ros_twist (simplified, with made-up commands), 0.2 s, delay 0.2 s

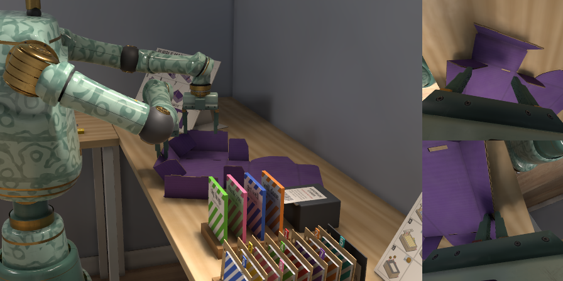R 396 71 57, 8 20 -98, -98 22 -3, 11. L 535 154 102, 0 -1 -100, 97 -24 0, 87. Base. Camera 161 -1582 647, 22 92 -31, 97 -23 1

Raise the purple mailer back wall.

right_twist: {linear: {x: 0.000, y: 0.000, z: 0.000}, angular: {x: 0.00, y: 0.00, z: 0.00}}
right_gripper: {position: 0.000}
left_twist: {linear: {x: 0.098, y: -0.012, z: -0.106}, angular: {x: 0.00, y: 0.00, z: 0.00}}
left_gripper: {position: 0.090}
cmd_vel: {linear: {x: 0.000, y: 0.000}, angular: {z: 0.00}}
